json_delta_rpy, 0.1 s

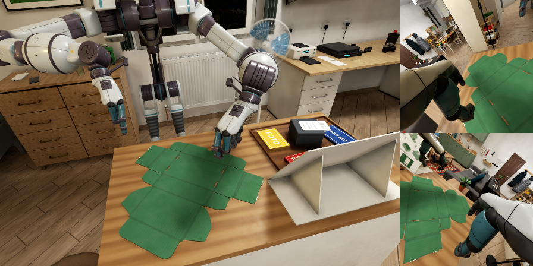R 618 -171 219, 5 2 -100, 98 17 5, 65, tips 22 0 153, 21 116 155, 8 55 93. L 833 163 172, 4 -6 -100, -63 77 -7, 36, tips 22 -19 147, 23 -96 144, 9 -54 93. Base. Camera 1359 -29 640, -80 16 -57, 23 97 -5

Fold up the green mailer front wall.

{"right": {"position": {"x": 6.2, "y": 20.5, "z": -7.2}, "rotation": {"roll": -0.1, "pitch": -0.4, "yaw": 0.8}}, "left": {"position": {"x": 0.8, "y": 0.3, "z": -21.9}, "rotation": {"roll": -0.3, "pitch": 0.0, "yaw": -0.5}, "grip": 0.29, "thumb": {"thumb_x": -0.2, "thumb_y": 10.3, "thumb_z": -3.6}, "index": {"index_x": -1.1, "index_y": -11.0, "index_z": 2.0}, "middle": {"middle_x": 0.0, "middle_y": -0.1, "middle_z": 5.5}}}
